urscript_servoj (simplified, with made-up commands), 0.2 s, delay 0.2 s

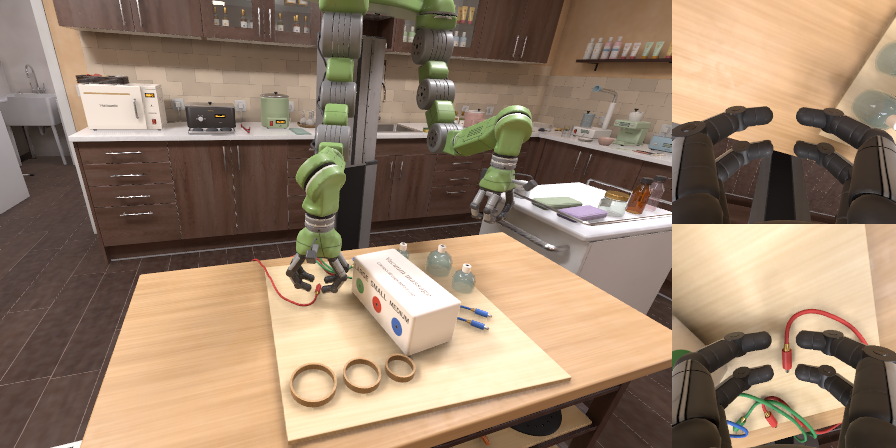R joints 41 7 34 55 141 117 -126, 436 -501 39, 0 0 -100, -69 -72 0, 21, tips 18 -18 131, 18 19 130, -18 18 130, -18 -18 130. L joints -24 28 2 83 119 148 -126, 530 -3 127, 0 0 -100, 0 -100 0, 20, tips 18 18 130, 18 -18 130, -18 -18 130, -18 18 130. Torso joints 844. Base. Camera 947 -859 479, -72 56 -41, 60 80 5
right: servoj([0.7094, 0.1230, 0.5904, 0.9520, 2.4596, 2.0441, -2.2058])
right: rq_move(213)
right: set_thumb([0.018, -0.018, 0.131])
right: set_index([0.018, 0.019, 0.130])
right: set_middle([-0.018, 0.018, 0.130])
right: set_ring([-0.018, -0.018, 0.130])
left: servoj([-0.4198, 0.4897, 0.0353, 1.4460, 2.0854, 2.5906, -2.2071])
left: rq_move(215)
left: set_thumb([0.018, 0.018, 0.130])
left: set_index([0.018, -0.018, 0.130])
left: set_middle([-0.018, -0.018, 0.130])
left: set_ring([-0.018, 0.018, 0.130])
set_torso([0.844])
set_base([0.000, 0.000, 0.0000])

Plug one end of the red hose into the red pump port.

right: servoj([0.7120, 0.1230, 0.5787, 0.9513, 2.4688, 2.0227, -2.2066])
right: set_thumb([0.018, -0.018, 0.130])
right: set_index([0.018, 0.018, 0.130])
right: set_middle([-0.018, 0.018, 0.131])
right: set_ring([-0.018, -0.019, 0.130])
left: set_index([0.018, -0.018, 0.131])
left: set_middle([-0.018, -0.018, 0.131])
left: set_ring([-0.018, 0.018, 0.131])
set_base([0.000, 0.000, -0.0001])
